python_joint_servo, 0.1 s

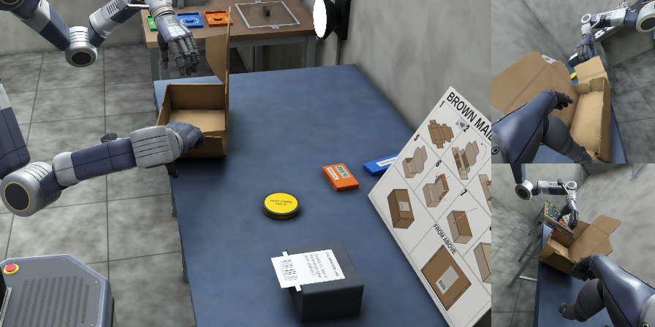R joints 44 40 -21 77 78 -103 -70, 501 -251 922, 13 37 -92, 31 87 40, 60, tips 15 9 124, 21 84 125, 4 85 125, -13 85 122, -27 87 109. L joints 38 45 -39 94 71 -91 -37, 503 127 965, 6 -22 -97, -42 88 -22, 96, tips 15 12 123, 21 -106 124, 4 -107 125, -12 -107 122, -28 -105 102. Torso joints 553. Base. Camera 506 -1357 1638, 11 83 -55, 99 -12 0
right.servo_j([0.770, 0.690, -0.367, 1.341, 1.354, -1.804, -1.222])
right.gripper.move(0.060)
right.move_thumb(0.015, 0.009, 0.124)
right.move_index(0.021, 0.084, 0.125)
right.move_middle(0.004, 0.085, 0.125)
right.move_ring(-0.013, 0.085, 0.122)
right.move_little(-0.027, 0.087, 0.109)
left.servo_j([0.658, 0.783, -0.679, 1.638, 1.242, -1.582, -0.650])
left.gripper.move(0.096)
left.move_thumb(0.015, 0.012, 0.123)
left.move_index(0.021, -0.106, 0.124)
left.move_middle(0.004, -0.107, 0.125)
left.move_ring(-0.012, -0.107, 0.122)
left.move_little(-0.028, -0.105, 0.102)
torso.move(0.553)
base.move(0.000, 0.000, 0.000)

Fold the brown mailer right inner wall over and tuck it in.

right.move_index(0.022, 0.085, 0.125)
right.move_middle(0.004, 0.084, 0.125)
right.move_ring(-0.013, 0.084, 0.121)
right.move_little(-0.028, 0.087, 0.109)
left.servo_j([0.549, 0.856, -0.748, 1.573, 1.174, -1.585, -0.650])
left.move_index(0.021, -0.107, 0.124)
left.move_little(-0.028, -0.104, 0.102)
